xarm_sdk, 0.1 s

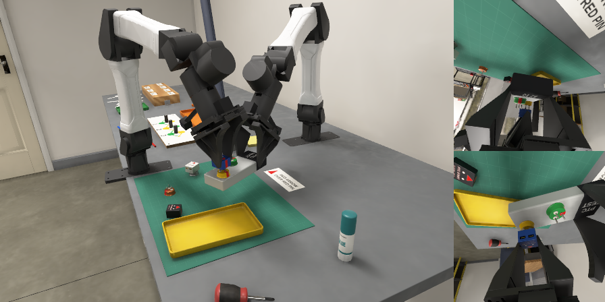R 378 -120 131, 42 28 -86, -48 87 6, 28. L 313 -30 89, 34 -57 -75, 87 50 1, 59. Camera 984 -286 421, -88 26 -39, 30 95 -6
right.set_servo_cartesian([378.3, -120.1, 131.5, 176.3, 30.0, -152.9])
right.set_gripper_position(312)
left.set_servo_cartesian([313.0, -30.5, 88.8, 179.3, 41.7, 119.2])
left.set_gripper_position(674)

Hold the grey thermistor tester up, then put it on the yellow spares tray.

right.set_servo_cartesian([378.4, -120.1, 130.7, 176.3, 29.9, -152.9])
right.set_gripper_position(196)
left.set_gripper_position(561)
